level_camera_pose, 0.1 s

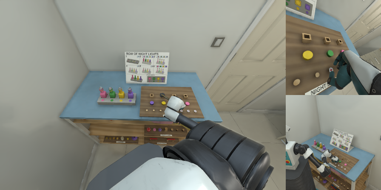R 244 639 407, 0 100 0, 70 1 71, 12, tips 18 27 107, 17 66 108, 6 44 74, -10 40 66, -21 39 59. Base. Head -32 49. Camera 680, 0 76 65, 100 0 0
R561660352500600500570501571012t500500500i500500500m500500500r500500500l500500500 B500500500 E500500

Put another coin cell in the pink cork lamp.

R564663351499600500572501569012r500500499
